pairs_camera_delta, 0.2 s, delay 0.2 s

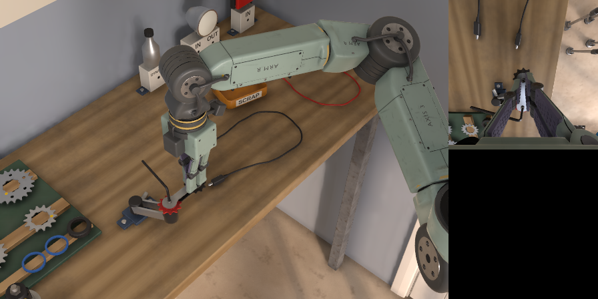R -60 52 1112, 0 69 72, 75 48 -46, 7. Camera 940, 0 -69 -72

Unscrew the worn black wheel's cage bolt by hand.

position x=+5 y=+1 z=-1 rotation rx=-0.1 ry=-35.4 rz=-37.1 grip=-7
